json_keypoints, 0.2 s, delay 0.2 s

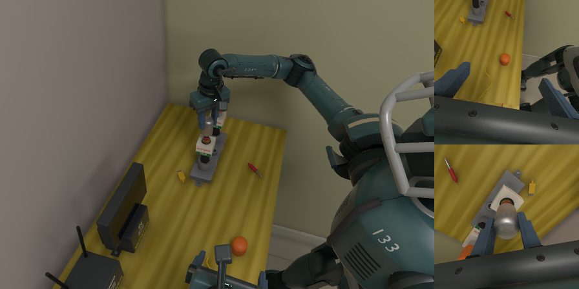R 441 -389 1081, 0 -1 -100, 81 59 0, 34. L 376 78 1130, -20 -74 -65, -96 27 -2, 110. Base. Camera 446 324 1719, -4 -70 -71, -100 -3 8
{"right": {"points": [440.2, -387.6, 1200.9, 418.8, -404.8, 1081.0, 462.6, -372.6, 1080.9]}, "left": {"points": [399.9, 166.0, 1207.9, 313.8, 95.3, 1129.1, 438.9, 60.1, 1131.2]}, "base": [0.0, 0.0, 0.000]}

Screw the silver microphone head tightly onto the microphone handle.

{"right": {"points": [441.3, -387.6, 1197.1, 420.4, -403.3, 1077.3, 461.4, -373.1, 1077.0]}, "left": {"points": [399.9, 166.2, 1207.8, 313.8, 95.4, 1129.1, 439.0, 60.2, 1131.2]}, "base": [-0.2, 0.1, 0.000]}
